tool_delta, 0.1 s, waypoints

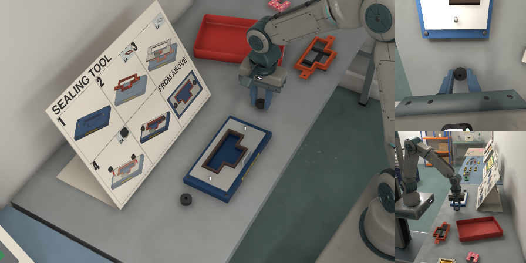R 127 1165 1087, 0 100 -1, -90 0 44, 26. Base. Camera 1194, -2 76 65, 100 3 0

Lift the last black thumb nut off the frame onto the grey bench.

R500500506500500509486 B500500500
